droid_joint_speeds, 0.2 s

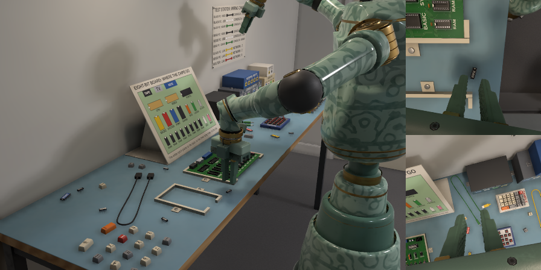R joints 138 66 -109 110 -125 108 -158, 487 -370 416, 40 -12 -91, -27 -96 1, 22. L joints 75 59 -97 108 93 -82 -40, 415 297 50, 1 0 -100, -89 46 -1, 18. Torso joints 344. Base. Camera 233 1349 574, 23 -91 -34, -97 -24 0

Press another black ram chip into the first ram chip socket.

[0.00, 0.00, 0.00, 0.00, 0.00, 0.00, 0.00, 0.81, -0.07, -0.04, 0.00, -0.08, -0.07, 0.07, -0.04, 0.83, 0.000, 0.000, 0.000, 0.00]
